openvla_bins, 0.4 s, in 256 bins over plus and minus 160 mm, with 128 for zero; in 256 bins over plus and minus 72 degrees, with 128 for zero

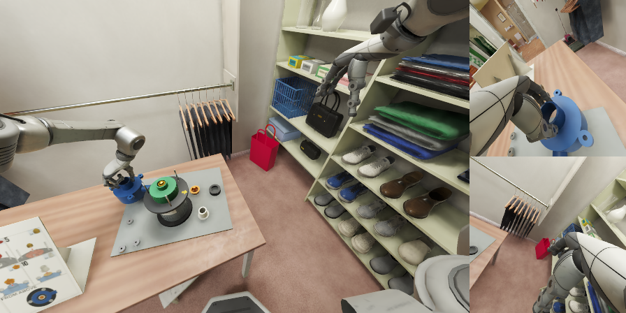R 261 -146 409, 0 74 68, -13 -67 73, 104, tips 9 -10 133, 25 112 135, 7 113 135, -11 113 131. L -498 114 707, 0 73 68, 85 -36 39, 43, tips 14 -21 134, 27 -80 136, 7 -81 135, -11 -45 62. Base. Camera 699, 0 -73 -68

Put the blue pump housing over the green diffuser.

128 128 128 128 128 128 255 128 128 128 128 128 128 128 128 128 128 128 128 132 78 80 129 129 129 70 128 128 128 128 128 128 128 128 128 128 127 127 128 128 128
